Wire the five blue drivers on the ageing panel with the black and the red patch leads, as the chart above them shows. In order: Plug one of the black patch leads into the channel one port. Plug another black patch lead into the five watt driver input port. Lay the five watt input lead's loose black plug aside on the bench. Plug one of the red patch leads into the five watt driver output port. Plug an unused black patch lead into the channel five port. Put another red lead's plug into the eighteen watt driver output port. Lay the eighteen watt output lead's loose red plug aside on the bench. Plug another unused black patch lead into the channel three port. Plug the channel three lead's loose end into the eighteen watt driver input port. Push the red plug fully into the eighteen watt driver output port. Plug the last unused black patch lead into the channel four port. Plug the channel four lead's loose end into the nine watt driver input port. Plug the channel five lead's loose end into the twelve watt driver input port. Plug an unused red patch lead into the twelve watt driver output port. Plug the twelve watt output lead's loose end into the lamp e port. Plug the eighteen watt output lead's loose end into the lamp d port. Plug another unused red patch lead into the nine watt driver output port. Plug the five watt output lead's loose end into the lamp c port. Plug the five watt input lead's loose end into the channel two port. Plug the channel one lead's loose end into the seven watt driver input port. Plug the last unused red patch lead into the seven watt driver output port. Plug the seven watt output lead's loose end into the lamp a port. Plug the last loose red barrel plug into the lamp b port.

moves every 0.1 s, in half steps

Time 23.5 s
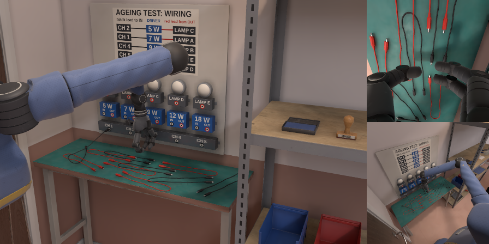C518 R453687688508600497544500590024t500476658i515523660m485522660e489558600

R488534508498502501500t500501499i500499499m500499499
R483554513498504501500t500505498i500496498m500496498e483536534
R482564516t500500501i500499500m500499500e483542534
R488556518501502498500t500503499i500497499m500497499e483538530
R495544512t500498502i500501502m500501502
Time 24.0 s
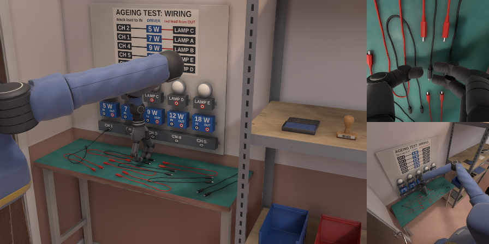C518 R450702692508600495546501589016t500480657i515519659m485519659e485566607

R498524509i500501501
R498510499t500498501m500502501
R493502490
R490498486500500500500
R490498488
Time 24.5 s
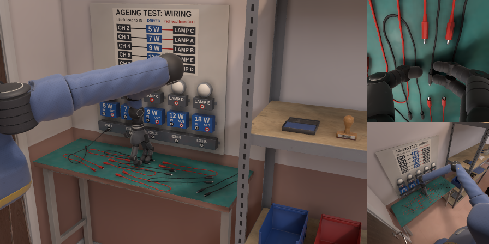C518 R449705691508600496546500589020t500478658i515520660m485521660e485569608

hold
R498496499
R500496500
hold
hold
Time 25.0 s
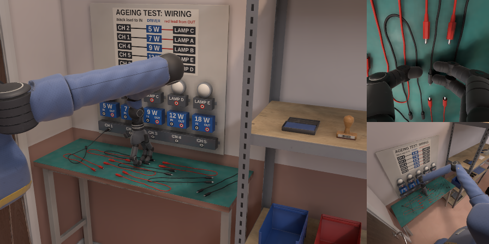C518 R449705691508600495546500589020t500478658i515520660m485521660e485569608

hold
R503498503504498499500
R510498506508494498500
R507504504
R502508501503498497500
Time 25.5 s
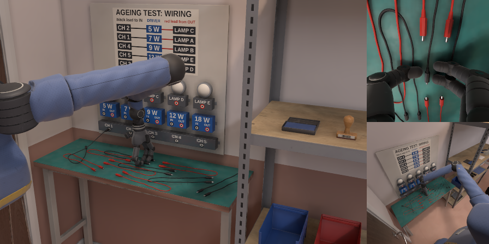C518 R451706692509600499544497590020t500478658i515520660m485520659e486569606

R500508500
Rt500506500i500495500m500497501
hold
Rm500497501
Rt500504500i500495500m500497501
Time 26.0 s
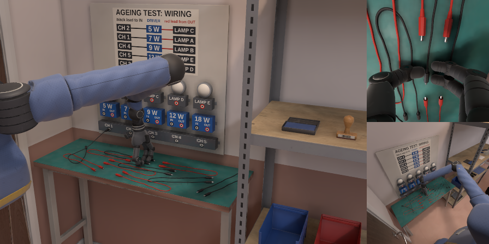C518 R451706692510599501544495590011t500483658i515516660m485517659e486569606

Rt500503500i500495500m500497501
Rt500503500i500495500m500497501
Rt500504500i500495500m500497501
R499506496497500503500t500504500i500495500m500497501
Rt500499500i500495500m500502501
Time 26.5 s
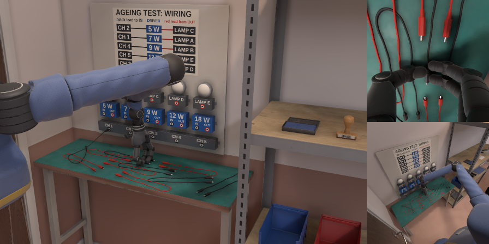C518 R451706693510599501544495590002t500487659i515509661m485513659e487569606

Ri500495500
Ri500494499
Rt500503498i500499499m500499500
Rt500508496i500496497m500496499
Rt500512493i500494495m500492497
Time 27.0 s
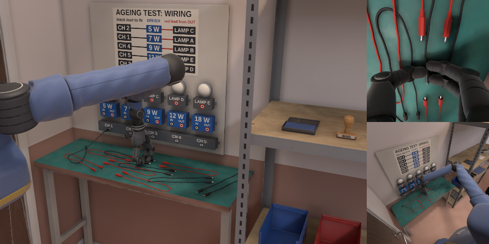C518 R451706692510599501544495590001t500487658i515506660m485514659e487569606

R497500497t500512493i500492495m500491496
R496492495
R496474495i500492496e499484498
R496450493t500510494i500493496m500491496
R496446493t500508495i500495497m500493497
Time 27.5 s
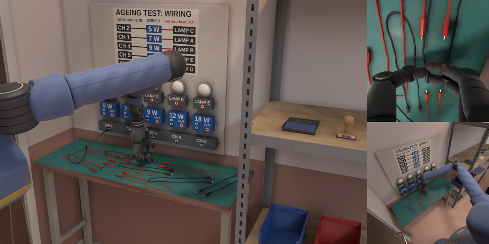C518 R451699691510600500544496590000t500488658i515505659m485514659e487565605

R496460495
R495478497
Rm500493497
R498496501
hold
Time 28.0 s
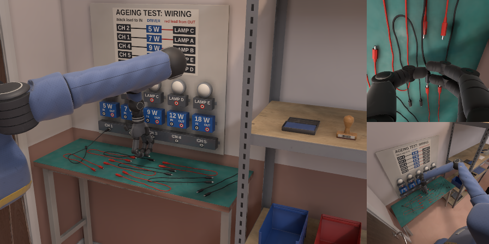C518 R451695691509600499544496590000t500488658i515505659m485514659e487563603

hold
hold
R493480491500498500500
R489458484500494500500
R485428475500482500500e509456474
R474408468498470501500e506440471
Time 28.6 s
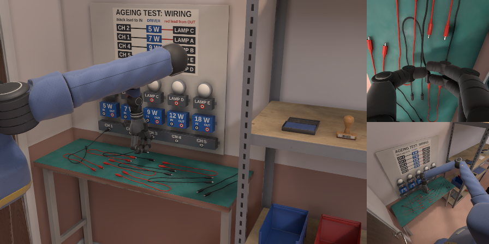C518 R449687688509600500538496593000t500487658i515505659m485514660e489557600

R455408480496456501500t500509495i500494497e496442485
R433426498496444501500t500510494i500493496m500492496e480454510
R412448525496438501500t500511493i500492496m500491496e461464540
R396464544496438501500t500512492m500490495e445472561
R385474549496438501500t500512493e437478570
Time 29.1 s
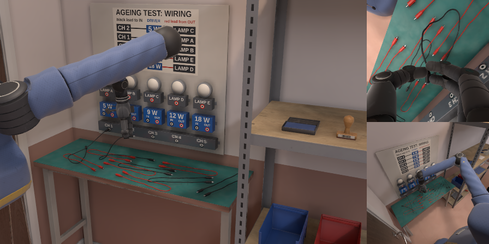C518 R429669691507600503486498599000t500488659i515505659m485514660e481543605

R387476549498440501500i500492495e436480566
R389472548500440500500e433478563
R389472548500438500500t500512492m500489495e430480560
R389474548500438500500e425480559
R391474550502442499500e424482555
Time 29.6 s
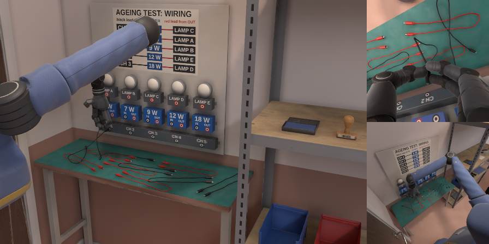C518 R399662705505600505433500574000t500488659i515505659m485514660e460536623

R402476551502446499500e425484551
R422480555499452498500
R459486562500468500500
R492492567502482501500
R516494564
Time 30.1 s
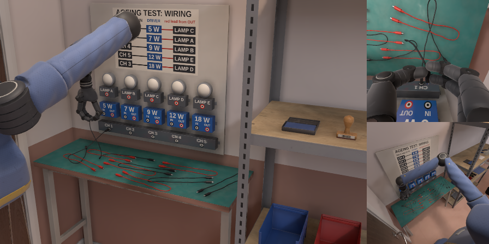C518 R383658722504600507410500544000t500488659i515505659m485514660e443533635

R523496558t500511493i500492496m500490495e476510519
R516498543t500510494i500493497m500491496
R509496524t500509494i500494497
R503498510m500492496
hold
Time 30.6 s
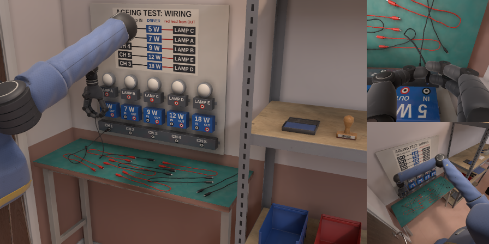C518 R387658732503600507410500544000t500488659i515505659m485514660e439534638

hold
hold
hold
hold
hold
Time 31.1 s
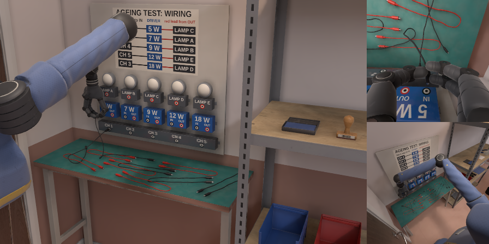C518 R387658732503600507410500544000t500488659i515505659m485514660e440535638

R499498498
hold
Rt500508495i500495498m500493497
Rt500506496i500496498m500494497
hold
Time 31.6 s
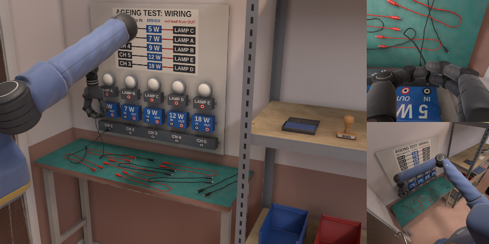C518 R387658732503600508410500544000t500488659i515505660m485514660e440535637

hold
R498496501
R499496504501500498500
R503496510
R504496513503500497500
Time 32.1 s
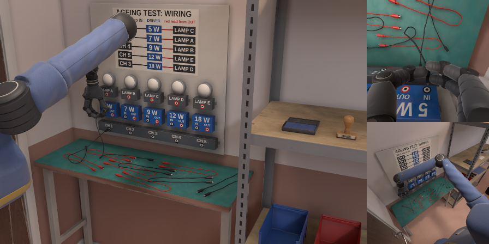C518 R388658733504600508410500544000t500487659i515505660m485514660e439534638

R504496513
R503496510
R500498508502500499500
R500498508
R503498510
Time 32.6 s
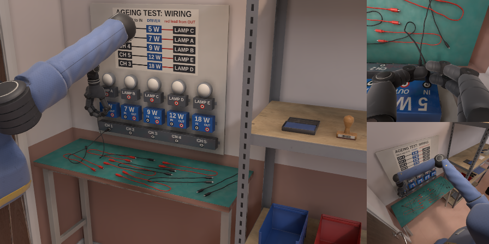C518 R389658737505599510410500544000t500487659i515505660m485514660e438535639

R503496510
R503496512t500507495
R506496513t500509495i500493496m500494497
R506496513t500510494i500493496m500493497
R505496511t500511493i500492495m500492496
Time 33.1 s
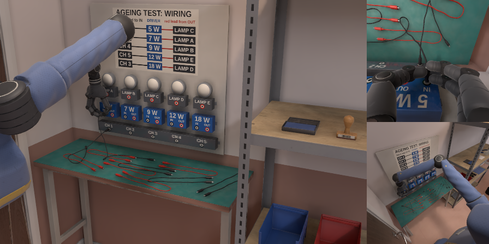C518 R390658739505599510410500544000t500487660i515506660m485513660e437536639

Rt500513492i500491494m500491495
R502496506t500514491i500490494m500490495
hold
hold
hold
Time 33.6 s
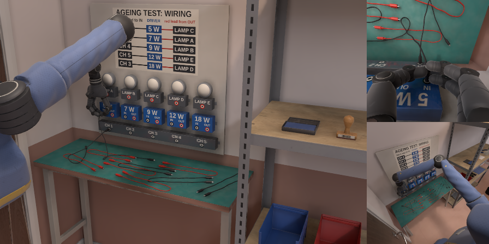C518 R390658739505599510410500544000t500487660i515506660m485513660e437536640

R501496502t500511492i500492495m500491495
Rt500502496i500502498m500498498
R498496501t500493498i500513499m500506499
Rt500489499i500517500m500509500
Rt500488501i500515501m500510501
R497492497t500494501i500508501m500505501
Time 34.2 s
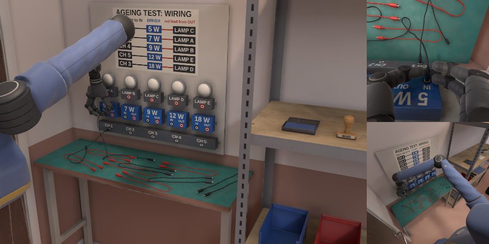C518 R391658740505599510410500544021t500477658i515520659m485521660e437536640

R495480489i500502500
R490466480
R488456458502500499500e514468477
R492452436505500496500
R525460426507500496500
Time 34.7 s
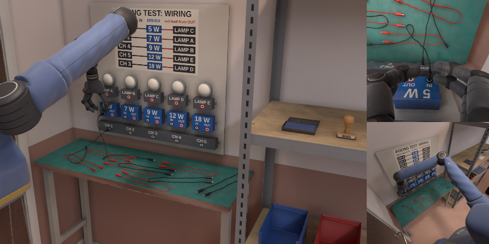C518 R389649731506599512410500544024t500475659i515523660m485522660e442528633

R563476430507500496500
R596490435509500495500e588486429
R608496442509500495500e586490423
R613498445509500495500e587498419
R611498445509500495500e584504416
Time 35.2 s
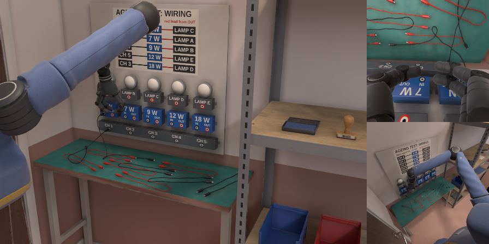C518 R415646714511597522410500544024t500475659i515523660m485522660e465523612

R613496443509500495500e581506412
R613498443509500495500e578510409
R613498445509500495500e575514406
R611500445509500493500e571522405
R596520458507500494500e569552422
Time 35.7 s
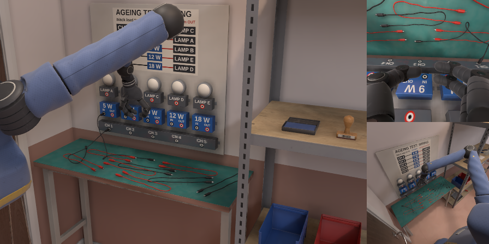C518 R448646699515594531410500544024t500475659i515523660m485522660e487525585

R578542474507500496500e561576445
R553570495e539572483
R527590513e516562518
R511600524e505562534
R507600525e500560537
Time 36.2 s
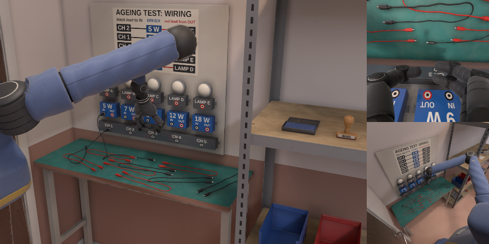C518 R461667698516593533410500544024t500475659i515523660m485522660e495543582

R508596523
R508588521
R504566515
R501540510
R497514505e498514509
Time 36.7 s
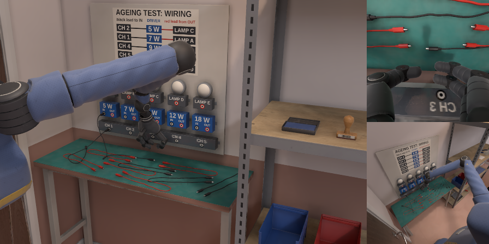C518 R464688703516593533410500544024t500475659i515523660m485522660e495556589

R496502499e499506504
Re499502502
hold
hold
R499504504e504520501
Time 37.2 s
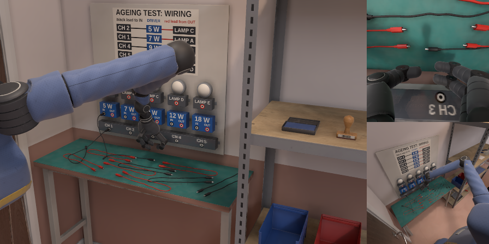C518 R464689703516593534410500544024t500475659i515523660m485522660e495555590

R502514508e507536502
R506526513500498500500e509550502
R509536516
R509538518502498499500
R506534515502498499500
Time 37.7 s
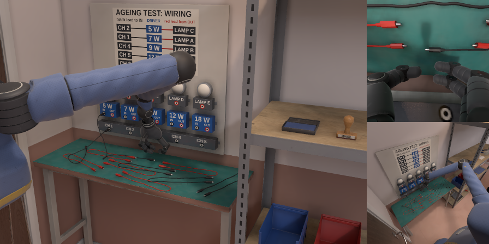C518 R466698707516593534409500542024t500475659i515523660m485522660e495565592

R502530508
R499524502
R498516499
R496510495
R491504484
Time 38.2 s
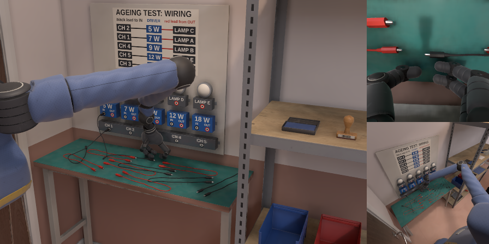C518 R467704708516593534409500542024t500475659i515522659m485522660e495569593

R484500471i500500501
R481500462e510500483
R480500458i500501502e510500483
R480500458i500502502e511502480
R481500462e510502483
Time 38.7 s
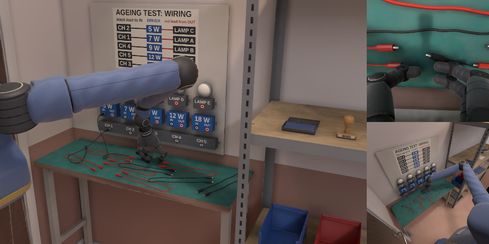C518 R462704699516593534409500542024t500475659i515521659m485522660e498569588

R487496475
R492488488498502501500i500503503
R495468495495512505500
R493446498493528512500i500501500
R488438493488554518500i500499499e485476521
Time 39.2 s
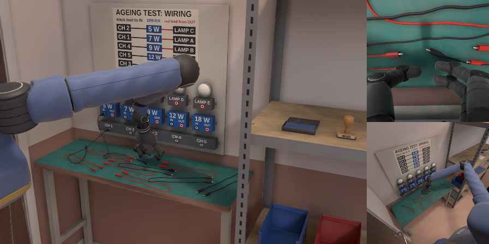C518 R460698696514594530414497551025t500475659i515524662m485522660e498566586

R482442487482574524500e478478533
R477446484477580523500i500499499e474482541
R479450485478580519500e471478544
R484462488482562511500e472478539
R489476491487538506500e482494526
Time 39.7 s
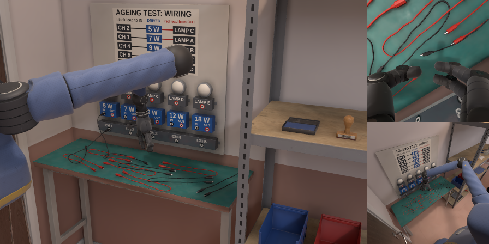C518 R456686692510599508463496593024t500475659i515523660m485522660e492559595

R495486495492518502500e492504515
Re495502510
R496498499
hold
R497496497500502500500
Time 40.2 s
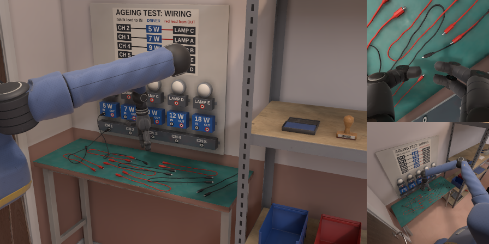C518 R455685691508600502474500597024t500475659i515523660m485522660e491558597

R495494491500512500500
R494492485500524500500
R493500481501546502500e498492501
R493508481501566502500e495494505
R493506490500578500500e496512509
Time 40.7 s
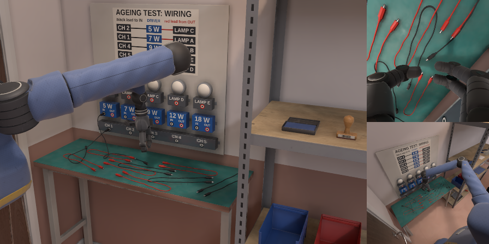C518 R454685687508600500501499600024t500475659i515523660m485522660e491557596

R496502495498584501500e497522511
R498498501498582501500e493508512
R498498499499574498500e488492516
R498496499499554498500
R496494501499532498500e505534503
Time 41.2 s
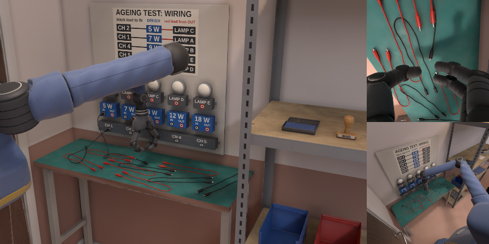C518 R454686686506600494571500570024t500475659i515523660m485522660e490558599

R498496499500516500500
R499500498e506526498
hold
hold
R494510502
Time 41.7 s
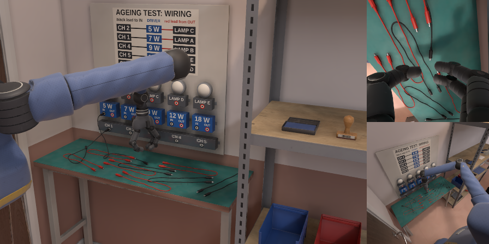C518 R454686687506600493576500565024t500475659i515523660m485522660e491563598

R491524507t500503499i500498499m500498499
R489546513499500498500t500502500i500498500m500498500
R485562521t500503498i500498499m500497499
R487564518t500506497i500495498m500495498
R492550515t500501500i500499500m500499500e486530523
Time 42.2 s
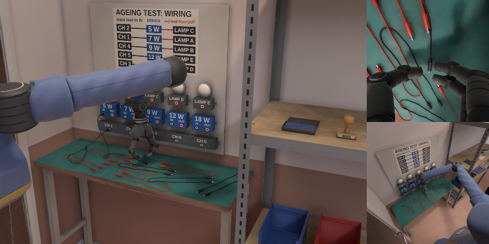C518 R451699691506600492576500565018t500479657i515520659m485519659e488572605

R497536511t500499502i500501501m500501501
R500522506t500497502
R501514502
R499510502
hold
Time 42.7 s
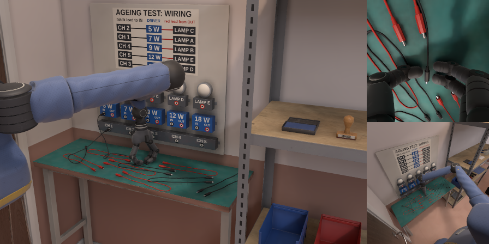C518 R452706693506600493576500565019t500478658i515519658m485520660e486575607

Rt500505501i500498502m500496500
Ri500497502m500495500
Rm500495500
Rt500503501i500497502m500495500
Rt500503500i500497501m500495500
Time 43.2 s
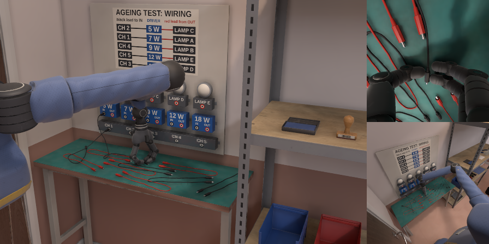C518 R452706693506600494576499565009t500483658i515516659m485515660e486575607

R497504497i500497501m500495500
Rt500498500i500497501m500501500
Ri500497502m500501500
Ri500497502
Rt500498501i500497502
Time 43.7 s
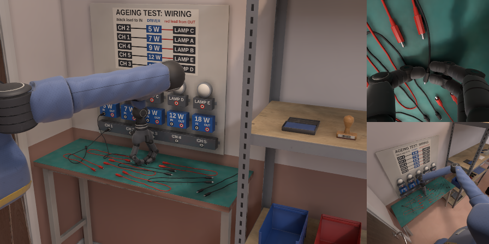C518 R452706693506600494576499565007t500483658i515512659m485513660e486575607

Ri500497502
Ri500497502
Ri500497502
Ri500496502
Ri500496501
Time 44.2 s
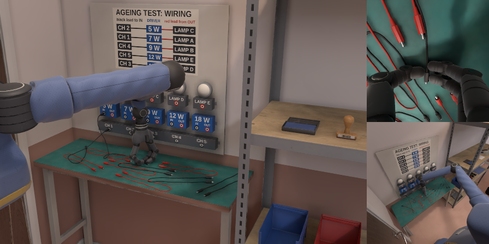C518 R452706693506600494576499565006t500482658i515508659m485513660e486575607

Ri500496501
Ri500496501
Rt500503499i500499500m500498499
Rt500508497i500497498m500494497
Rt500512494i500494496m500490495
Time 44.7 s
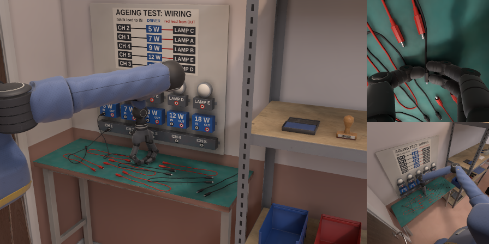C518 R452706693506600494576499565004t500483658i515506659m485513660e486575607

R496502495t500512494i500492496m500490495
R494492493
R493480491t500510495i500492497
R493460490t500509496
R492446488t500507496i500494497m500493497
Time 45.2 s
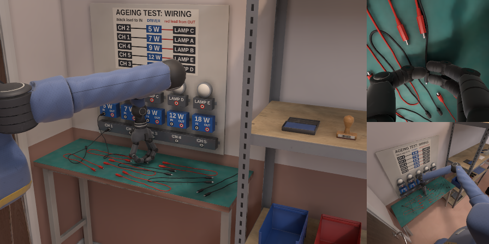C518 R451702692506600493576500565001t500485658i515506659m485512660e487573606

R492452488t500508496i500493497m500492497
R496468493
R495484497
hold
R498498499
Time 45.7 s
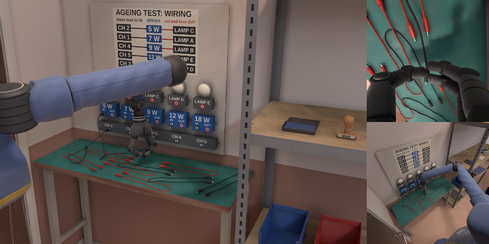C518 R450695690506600493576500565001t500485658i515506660m485511660e488570604

hold
hold
R479498500500488500500e489492513
R457498502499470502500e478474525
R423498505497446505500e469474536
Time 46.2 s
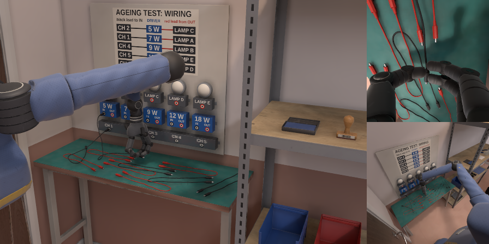C518 R444695691506600493564501577001t500485658i515506660m485511660e486567607

R395500505498426507500t500509495i500492496m500492496e464484541
R379502505498414509500t500511494i500491495m500491495e459492547
R373502505498410509500t500512494i500490495m500490495e451492554
R373502505498408509500t500512493i500490494m500489494e447492555
R375502506498408509500t500512493e444492553
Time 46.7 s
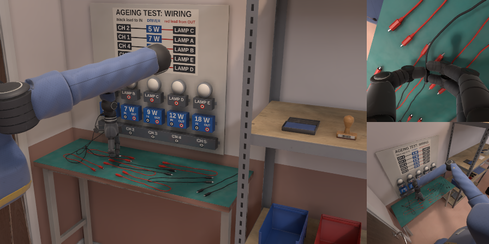C518 R410697693503600495485505599000t500486659i515506660m485511661e473562621

R373502507500410508500e448506550
R373502505500410508500e442508552
R374504505502408508500e436498552
R371502506502406508500e424492555
R373502505502410506500e418490555
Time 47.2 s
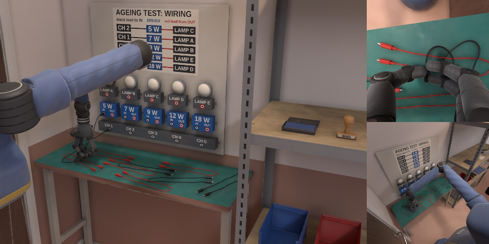C518 R379698695499600497418501558000t500486659i515506660m485511661e454560636

R373502505504408505500e415488551
R375504506506408507500e415486545
R379504505506410507500
R397508504505410505500
R420516504505408505500e431490528
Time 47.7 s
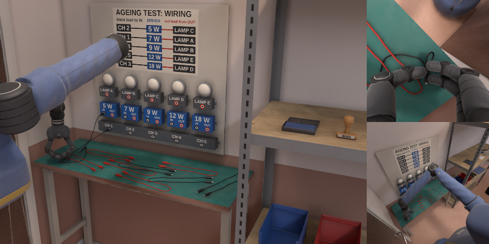C518 R345700696496600499404496472000t500486659i515506660m485511661e429556649

R453522503507408504500e452484516
R482524501507408504500e473486508
R498516499507412504500e486486502
R499508498509420504500e489480499
R499504498507440502500e491484498
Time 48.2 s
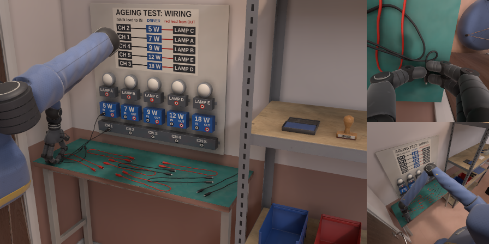C518 R339705697492600502463499407000t500486659i515506660m485511660e420550652

R498500499504462501500
R498500499502482501500
hold
hold
hold
Rt500507495i500496497m500494496
